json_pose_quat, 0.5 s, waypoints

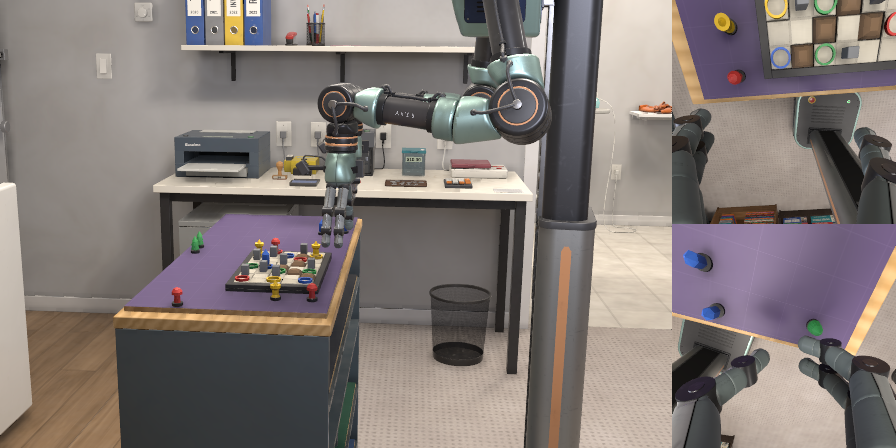R 403 -270 95, 1 -3 -100, 45 -89 3, 26, tips 0 -22 145, 12 21 147, -12 21 147. L 302 304 127, 0 0 -100, 0 -100 0, 126, tips 0 75 145, 12 -74 147, -12 -74 147. Base. Camera -12 1774 464, 21 -95 -21, -98 -22 1
{"right": {"position": [0.403, -0.270, 0.095], "rotation": [0.016, 0.973, 0.230, 0.004], "gripper": 0.026, "thumb": [0.000, -0.022, 0.145], "index": [0.012, 0.021, 0.147], "middle": [-0.012, 0.021, 0.147]}, "left": {"position": [0.302, 0.304, 0.127], "rotation": [0.001, 1.000, 0.000, -0.001], "gripper": 0.126, "thumb": [0.000, 0.075, 0.145], "index": [0.012, -0.074, 0.147], "middle": [-0.012, -0.074, 0.147]}, "base": [0.000, 0.000, 0.000]}

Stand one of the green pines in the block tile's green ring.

{"right": {"position": [0.403, -0.274, 0.094], "rotation": [0.015, 0.973, 0.229, 0.004], "middle": [-0.012, 0.022, 0.147]}, "left": {"position": [0.302, 0.300, 0.128], "rotation": [-0.001, 1.000, 0.000, -0.001]}}
